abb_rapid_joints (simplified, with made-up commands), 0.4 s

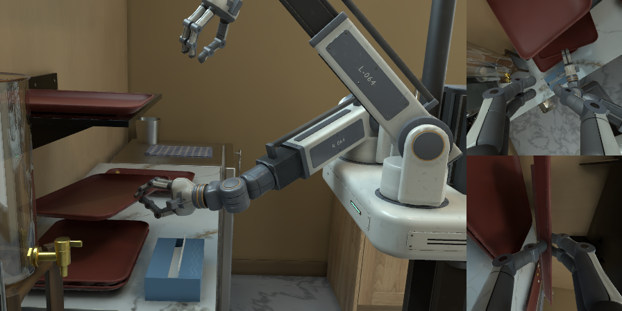R joints -33 69 60 -93 -52 108, 653 -3 152, 93 -33 -17, 17 -4 98, 0, tips 0 -4 141, 12 10 146, -12 10 146. L joints -12 136 99 -7 -109 58, 520 104 519, 46 3 -89, -56 -76 -32, 26, tips 0 23 146, 12 -21 146, -12 -20 147. Torso joints 715. Camera 463 1112 537, -3 -97 -23, -100 2 4
T_ROB_R: MoveAbsJ [-33.3,69.4,60.1,-93.5,-51.8,107.7], v10, fine, tool0;
T_ROB_R: g_MoveTo 0.0;
T_ROB_R: Set_thumb [0.0,-4.3,140.6];
T_ROB_R: Set_index [11.5,9.7,146.4];
T_ROB_R: Set_middle [-11.5,9.6,146.5];
T_ROB_L: MoveAbsJ [-11.5,135.6,99.3,-7.2,-108.8,57.9], v10, fine, tool0;
T_ROB_L: g_MoveTo 26.0;
T_ROB_L: Set_thumb [0.0,22.5,145.5];
T_ROB_L: Set_index [11.5,-20.8,146.1];
T_ROB_L: Set_middle [-11.5,-20.5,146.7];
Set_torso [715.0];

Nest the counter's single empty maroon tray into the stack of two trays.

T_ROB_R: MoveAbsJ [-31.1,68.9,29.7,-104.7,-33.7,113.4], v400, fine, tool0;
T_ROB_R: Set_thumb [0.0,8.7,134.6];
T_ROB_R: Set_index [11.5,-13.3,133.4];
T_ROB_R: Set_middle [-11.5,-12.9,133.5];
T_ROB_L: g_MoveTo 26.2;
T_ROB_L: Set_thumb [0.0,22.8,144.8];
T_ROB_L: Set_index [11.5,-20.9,146.1];
T_ROB_L: Set_middle [-11.5,-20.3,146.7];
